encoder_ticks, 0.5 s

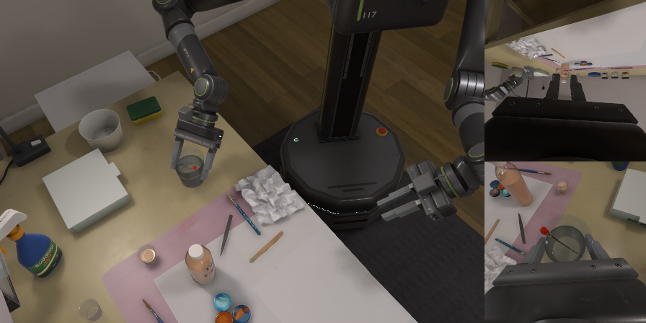R joints -21 72 117 22 -54 70, 429 -561 839, 63 -37 -68, -50 -87 0, 76. L joints 55 -11 59 47 -86 122, 636 -135 921, 4 -80 -60, 100 6 0, 20. Torso joints 641. Camera 1043 -422 1709, -58 0 -81, 8 100 -6
1806,2870,3380,2293,1429,2840,76,2675,1923,2722,2578,1072,3432,20,641

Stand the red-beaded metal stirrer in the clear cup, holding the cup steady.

1785,2824,3337,2238,1442,2867,73,2675,1923,2722,2578,1072,3432,20,641
